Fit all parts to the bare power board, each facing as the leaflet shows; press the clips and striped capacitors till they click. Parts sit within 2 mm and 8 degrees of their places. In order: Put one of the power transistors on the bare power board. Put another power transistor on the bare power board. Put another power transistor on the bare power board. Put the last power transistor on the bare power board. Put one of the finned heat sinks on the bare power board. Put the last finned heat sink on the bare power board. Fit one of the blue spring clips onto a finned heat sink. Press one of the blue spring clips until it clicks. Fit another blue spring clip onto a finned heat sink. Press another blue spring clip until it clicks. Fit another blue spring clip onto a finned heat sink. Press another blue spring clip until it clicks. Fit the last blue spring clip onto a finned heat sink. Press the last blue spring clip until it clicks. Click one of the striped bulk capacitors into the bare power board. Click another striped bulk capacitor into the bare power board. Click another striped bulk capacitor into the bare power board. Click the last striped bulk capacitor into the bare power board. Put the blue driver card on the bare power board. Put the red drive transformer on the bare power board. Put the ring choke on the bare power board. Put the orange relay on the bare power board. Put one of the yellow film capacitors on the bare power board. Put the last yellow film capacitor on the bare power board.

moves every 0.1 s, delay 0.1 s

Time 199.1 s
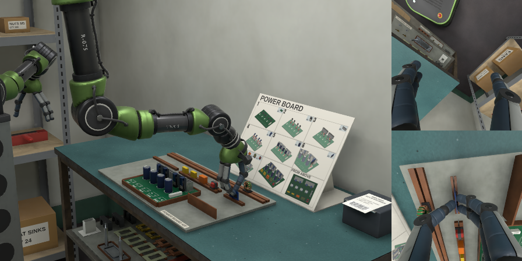C516 R525649613500600500417500444000t500491646i512508648m488508647e433579568 L347619714500600500406500535126t500575645i512426647m488426647e340579627

Rt500508495i500494496m500494496
Rm500494497
R500499500
Rt500507497i500495498
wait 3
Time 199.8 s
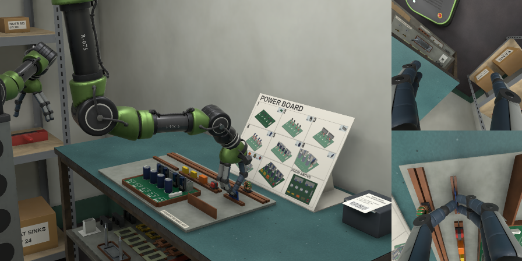C516 R525650613500600500417500444000t500492645i512507646m488507646e433579568 L347619714500600500406500535126t500575645i512426647m488426647e340579627

hold
R500499500
hold
hold
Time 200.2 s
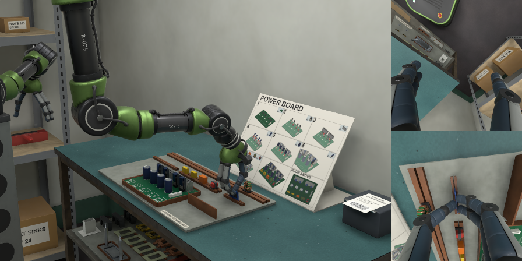C516 R525650613500600500417500444000t500492645i512507646m488507646e433579568 L347619714500600500406500535126t500575645i512426647m488426647e340579627

R500493500500499500500
R499486500500497500500
R494481500500492499500
R487480500499485499500
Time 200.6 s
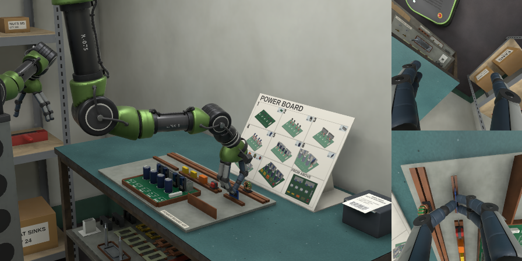C516 R525648613500600500418500443000t500492645i512507646m488507646e433579568 L347619714500600500406500535126t500575645i512426647m488426647e340579627

R476482501498476499500
R468484501498468499500
R462488502497462499500
R459491502497458500500
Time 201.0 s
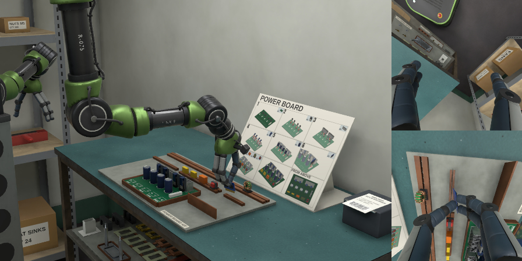C516 R520642614501600498432499427000t500492645i512507646m488507646e429579566 L347619714500600500406500535126t500575645i512426647m488426647e340579627

R458493502496456500500
R458495502496456500500
R458496502496456501500
R458496502496456501500
